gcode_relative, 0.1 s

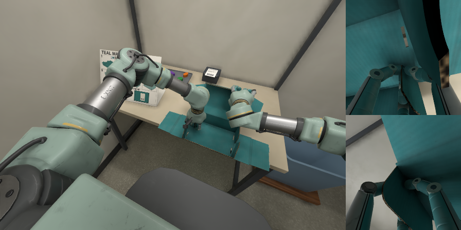R 700 -44 210, 98 1 -21, -11 87 -49, 10, tips 0 -15 144, 10 6 143, -11 4 143. L 566 117 15, 17 0 -99, -24 97 -4, 0, tips 0 10 142, 6 -3 143, -4 -3 142. Base. Camera 97 34 591, 62 29 -73, 42 -91 0

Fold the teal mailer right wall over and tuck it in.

T1 G91 G1 X-6.2 Y-0.2 Z4.2 A-0.1 B3.3 C0.1 S50.7
T1 M100 (thumb) 0.0 -3.1 0.2
T1 M100 (index) 3.1 2.0 0.6
T1 M100 (middle) -4.2 2.6 0.3
T2 G91 G1 X0.0 Y0.0 Z0.0 A0.0 B0.0 C0.0 S8.4
